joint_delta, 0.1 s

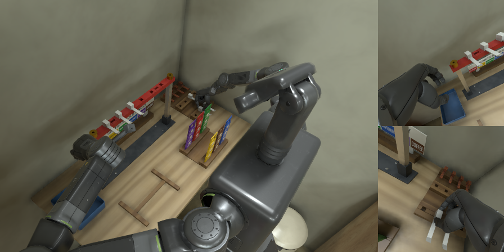R joints 58 66 -99 59 134 -25 -34, 450 -525 46, -10 19 -98, 99 0 -10, 7, tips 15 31 124, 15 63 125, 6 44 72, -10 40 63, -21 39 57. L joints 83 54 -86 127 44 -71 83, 459 146 323, 14 -17 -98, -99 -1 -14, 31, tips 15 -23 125, 24 -70 125, 6 -70 125, -10 -40 66, -22 -39 59. Torso joints 375. Base. Camera -45 472 1127, 32 -59 -74, -80 -59 11

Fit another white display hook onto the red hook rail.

R500500500500500500500493t501519494i503481493m500500497r500500497l501500498 Lt500500500i500500500m500500500r500499500l500500500 B500500500
